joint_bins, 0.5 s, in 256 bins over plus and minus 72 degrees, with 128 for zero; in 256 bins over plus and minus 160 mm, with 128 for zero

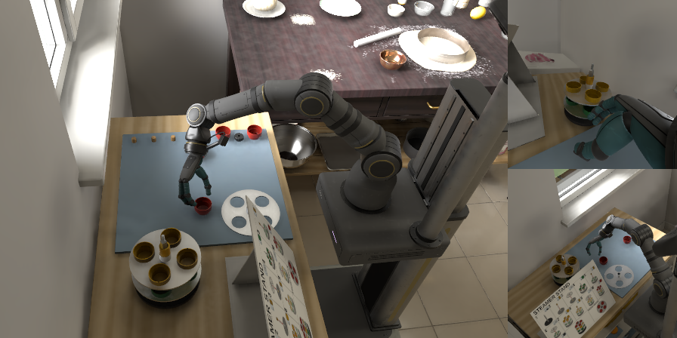R joints 16 45 -3 77 54 72 -69, 540 2 141, -34 44 -83, 80 60 0, 41, tips 12 12 104, 18 66 105, 4 67 106. Torso joints 562. Base. Camera 588 807 1095, -16 -68 -72, -99 15 8

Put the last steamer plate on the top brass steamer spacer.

137 130 127 141 112 142 98 132 128 128 128 128 128 128 128 128 128 128 128 128 128
